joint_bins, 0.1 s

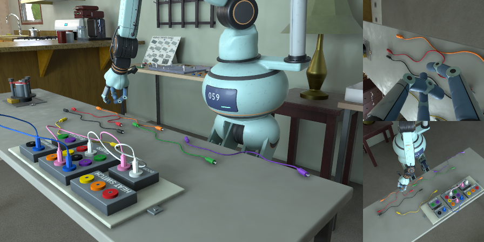R joints 30 42 121 -96 28 -7, 300 -347 793, -8 -56 -83, 30 78 -55, 24, tips 0 29 103, 14 8 146, -13 8 147. Torso joints 271. Base. Camera 977 730 1068, -67 -68 -28, -71 70 -1

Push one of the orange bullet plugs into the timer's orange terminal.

135 135 126 104 138 136 43 128 128 128 128 128 128 128 128 128 128 128 128 128
